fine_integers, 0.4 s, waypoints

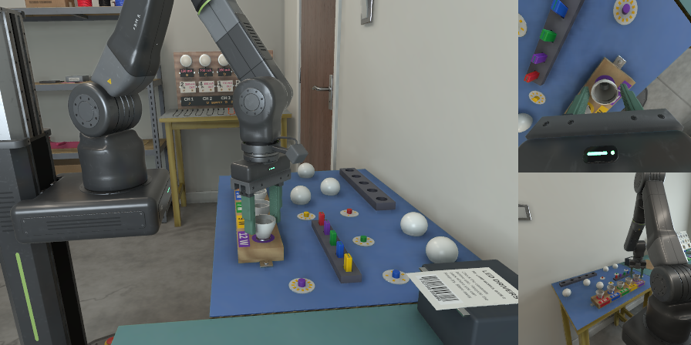R 386 -255 860, 0 0 -100, -76 -65 0, 58. Base. Camera 316 -899 1148, 10 95 -29, 99 -11 -2
38583,-25546,86032,28504,-13183,40,5791,0,0,0

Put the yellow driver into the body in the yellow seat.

38632,-25618,87426,28480,-13245,14,5815,-3,11,0
